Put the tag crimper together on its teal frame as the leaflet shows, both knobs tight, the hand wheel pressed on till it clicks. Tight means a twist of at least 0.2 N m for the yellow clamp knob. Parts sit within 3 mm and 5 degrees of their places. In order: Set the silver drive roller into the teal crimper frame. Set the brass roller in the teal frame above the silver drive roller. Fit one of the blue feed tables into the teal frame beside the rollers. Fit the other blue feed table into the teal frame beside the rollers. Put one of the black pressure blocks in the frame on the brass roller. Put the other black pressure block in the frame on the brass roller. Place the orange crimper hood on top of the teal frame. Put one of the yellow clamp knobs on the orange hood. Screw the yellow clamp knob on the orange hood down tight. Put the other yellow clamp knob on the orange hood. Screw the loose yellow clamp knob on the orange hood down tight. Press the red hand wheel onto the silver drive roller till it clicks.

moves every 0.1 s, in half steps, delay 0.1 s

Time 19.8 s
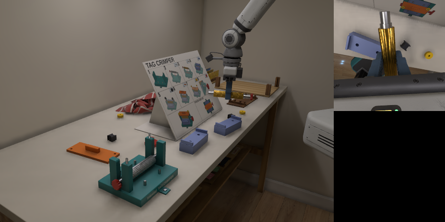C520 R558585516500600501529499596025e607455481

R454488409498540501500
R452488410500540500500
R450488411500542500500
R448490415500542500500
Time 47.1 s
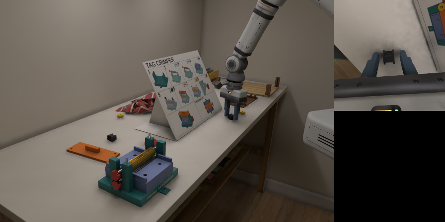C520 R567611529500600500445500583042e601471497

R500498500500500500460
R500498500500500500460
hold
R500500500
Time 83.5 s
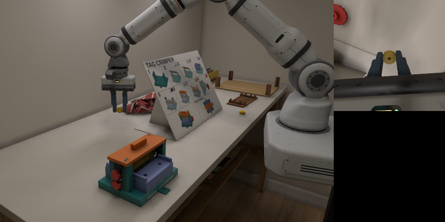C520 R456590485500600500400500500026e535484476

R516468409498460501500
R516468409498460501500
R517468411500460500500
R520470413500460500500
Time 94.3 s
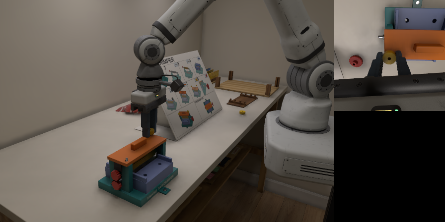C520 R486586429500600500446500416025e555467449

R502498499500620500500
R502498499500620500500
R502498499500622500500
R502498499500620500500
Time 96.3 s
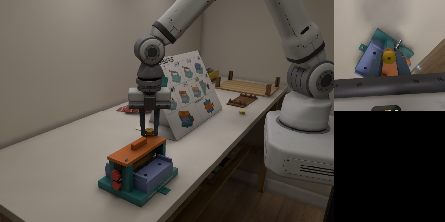C520 R486586429500600500600500500025e555467449

R500498500500620500500
R500498500500618500500
R500496500500612500500
R500496500500574500500
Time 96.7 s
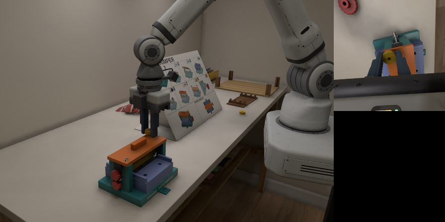C520 R486586429500600500568500427025e555467449

hold
hold
R502496499500500500500
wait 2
R502496499500500500510
R502496499500500500509
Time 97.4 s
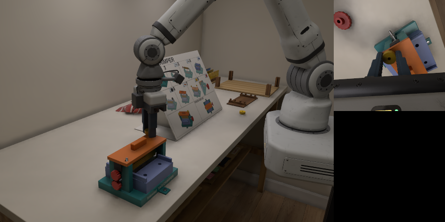C520 R486586429500600500550500413025e555467449

hold
hold
hold
hold
R501502502500476500500
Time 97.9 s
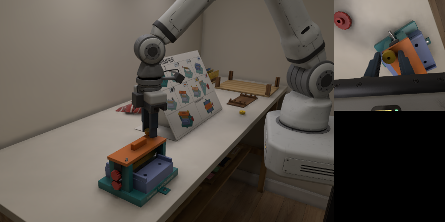C520 R486585429500600500550500413034e555467449

R501500502500432500500
R500500500500396500500
R500500500500382500500
R500500500500380500500
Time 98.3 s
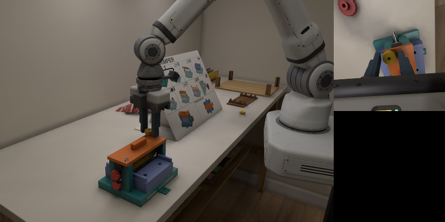C520 R486585429500600500580500439034e555467449

R500500500500382500500
R500498500500382500500
R500500500500380500500
R500500500500380500500
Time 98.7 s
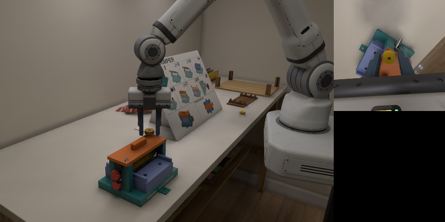C520 R486585429500600500598500518034e555467449

R500500500500382500500
R500498500500382500500
R500498500502380499500
R500500500502380499500
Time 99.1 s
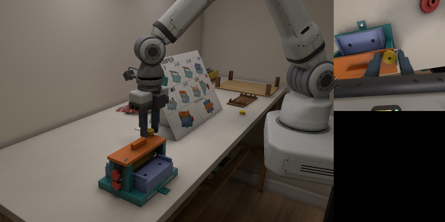C520 R486585429500600500554500584034e555467449

R500500500500380500500
R501500502500382500500
R501500502500382500500
R502500499500382500500
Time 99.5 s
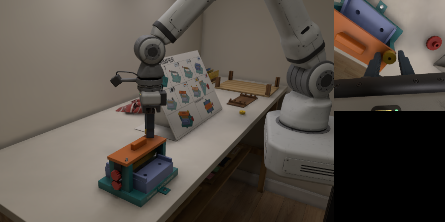C520 R486585429500600500474500596034e555467449

R500500500500380500500
R500498500500380500500
R500500500502380499500
R500500500502382499500
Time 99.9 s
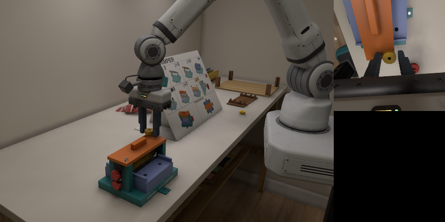C520 R486585429500600500411500546034e555467449

R500500500500382500500
R500498500500382500500
R500500500500380500500
R500500500500380500500
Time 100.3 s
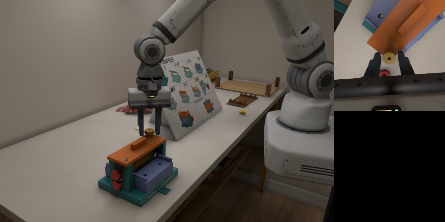C520 R486585429500600501406500466034e555467449

R500500500500380500500
R500498500500382500500
R502498499500382500500
R500500500500406500500
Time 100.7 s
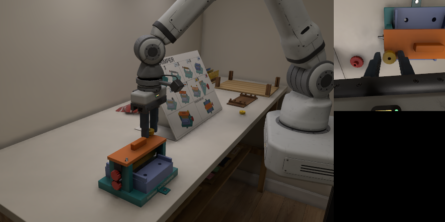C520 R486585429500600501462501407034e555467449

R500500500500450500500
R500500500500484500500
hold
R500500500500500500480
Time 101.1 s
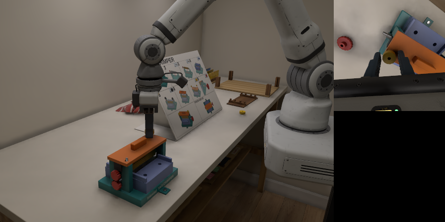C520 R486585429500600501504501400034e555467449

R500500500
hold
hold
hold
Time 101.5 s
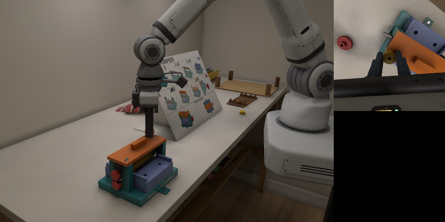C520 R486586429500600501505501400025e555467449

hold
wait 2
R502498499500546500500
R502498499500592500500
R502498499500618500500
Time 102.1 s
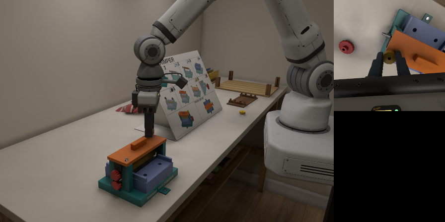C520 R486586429500600501485501401024e555467449

R502498499500620500500
R502498499500620500500
R502498499500620500500
R502498499500620500500
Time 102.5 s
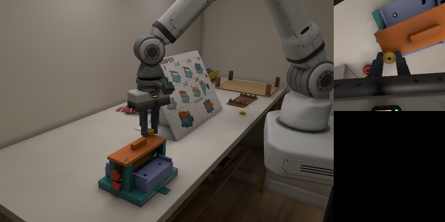C520 R486586429500600501417500444024e555467449

R502498499500618500500
R502498499500618500500
R500498500500620500500
R500498500500620500500
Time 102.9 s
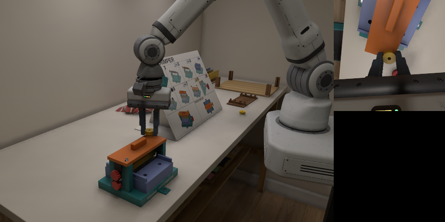C520 R486586429500600500403500523024e555467449

R500498500501620502500
R500498500501618502500
R500498500501618502500
R500498500501618502500
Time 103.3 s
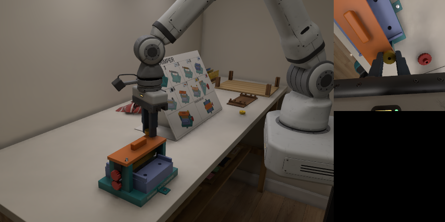C520 R486586429500600500451500587024e555467449

R500498500500620500500
R500498500500620500500
R500498500500620500500
R500498500500618500500
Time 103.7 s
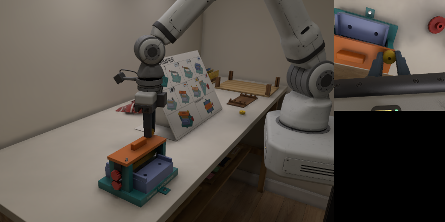C520 R486586429500600500531500595024e555467449

R500498500500618500500
R500498500500620500500
R500498500500620500500
R500498500500618500500
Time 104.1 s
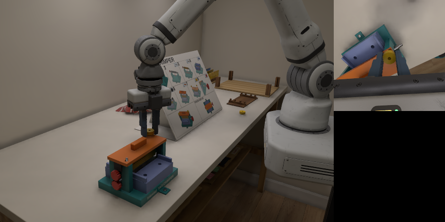C520 R486586429500600500591500541024e555467449

R500498500500618500500
R500498500500620500500
R500498500500620500500
R500498500500620500500
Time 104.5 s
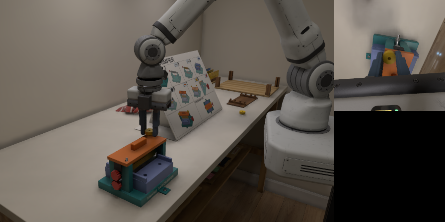C520 R486586429500600500592500461024e555467449

R500498500500612500500
R500498500500572500500
R500498500500530500500
hold
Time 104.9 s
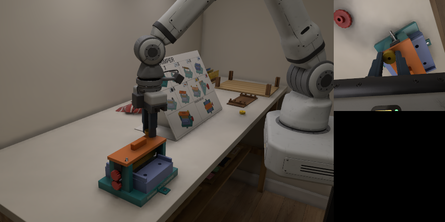C520 R486586429500600500551501414024e555467449

hold
R502498499500500500510
hold
hold
R500498500
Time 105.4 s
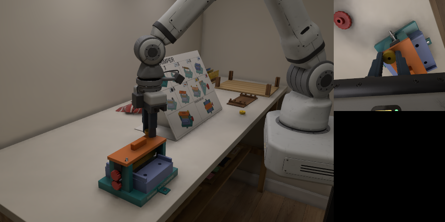C520 R486586429500600500550501414028e555467449

R500500500500492500500
R500500500500454500500
R501500502500412500500
R501498502500386500500
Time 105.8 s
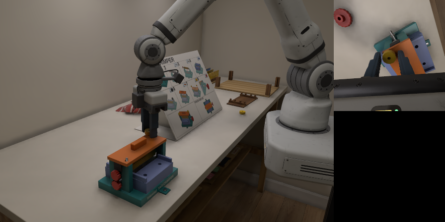C520 R486586429500600500560501420034e555467449

R500500500500382500500
R500500500500380500500
R500500500502380499500
R500498500502382499500
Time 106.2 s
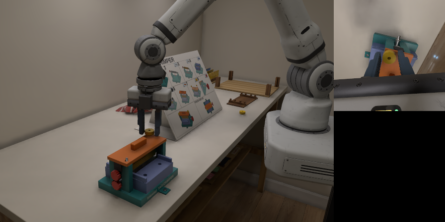C520 R486586429500600500599500488034e555467449

R502500499500382500500
R500500500499380498500
R500500500500380500500
R500500500500382500500
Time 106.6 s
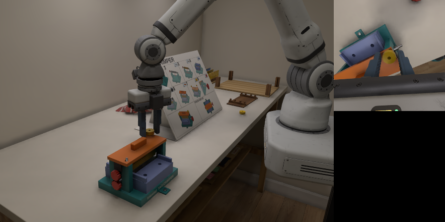C520 R486585429500600500576500565034e555467449

R502500499500382500500
R500498500500382500500
R500498500500380500500
R500500500500380500500
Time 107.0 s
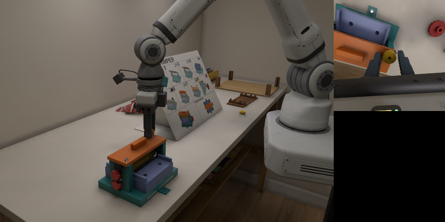C520 R486585429500600500504500600034e555467449

R501500502502380499500
R500500500502382499500
R500500500500382500500
R500500500500382500500
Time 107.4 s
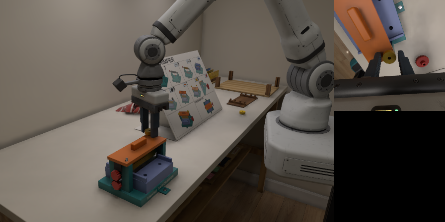C520 R486585429500600501429500570034e555467449

R500500500500380500500
R500498500500380500500
R500498500500382500500
R500498500500382500500
